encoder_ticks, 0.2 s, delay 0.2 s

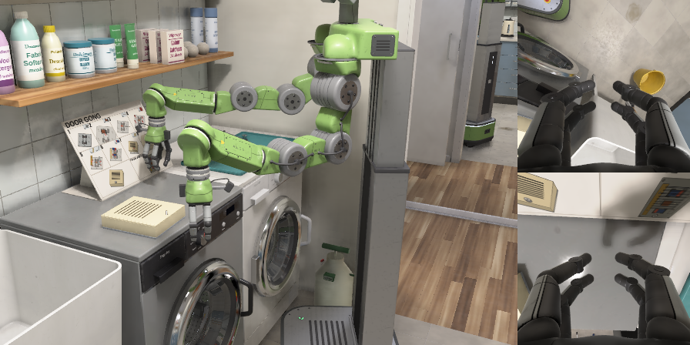R joints -11 51 32 15 139 117 -98, 693 -85 934, 5 -2 -100, -35 -94 0, 33, tips 18 -25 147, 18 25 146, -18 25 146, -18 -24 147. L joints 39 5 72 40 58 -152 -58, 446 515 951, -2 9 -100, -17 98 9, 25, tips 18 20 146, 18 -20 147, -18 -20 146, -18 20 146. Torso joints 682. Base. Camera 243 1771 1573, 4 -94 -34, -100 -4 0
1918,2631,2409,2222,3628,3381,937,33,18,-25,147,18,25,146,-18,25,146,-18,-24,147,2490,2100,2864,2507,2708,324,1387,25,18,20,146,18,-20,147,-18,-20,146,-18,20,146,682,0,0,2048

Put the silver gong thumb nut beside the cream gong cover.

1916,2637,2402,2220,3627,3379,940,33,18,-25,147,18,25,146,-18,25,146,-18,-24,147,2492,2106,2857,2506,2707,327,1384,24,18,20,146,18,-20,147,-18,-20,147,-18,20,147,682,-11,-31,2048
